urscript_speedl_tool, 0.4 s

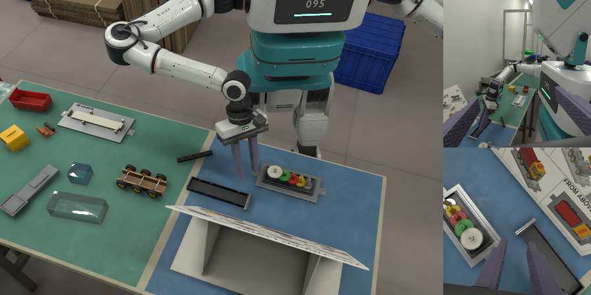R 76 888 604, 14 94 -31, -91 0 -42, 34. L 500 500 783, -100 9 3, 1 -20 98, 128. Camera 982, 0 79 61, 100 -1 0

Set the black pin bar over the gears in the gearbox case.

speedl(in_tool([-0.032, 0.073, -0.010, -0.21, -0.11, 0.66]), a=5) # right
rq_move(188) # right
speedl(in_tool([0.000, 0.000, 0.000, 0.00, 0.00, 0.00]), a=5) # left
rq_move(0) # left
